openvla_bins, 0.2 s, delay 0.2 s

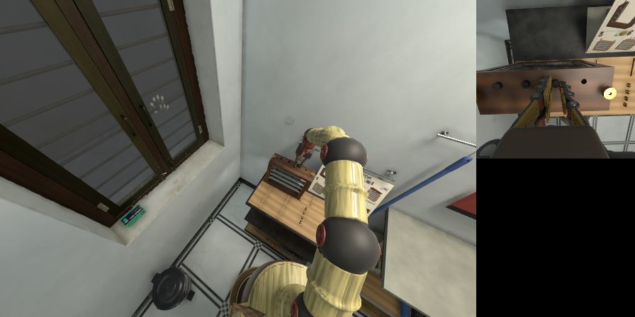R 403 43 1067, 3 59 81, 83 43 -35, 15. Base. Camera 1157, 0 -64 -77

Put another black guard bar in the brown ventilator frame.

128 128 128 128 128 128 51 128 128 128
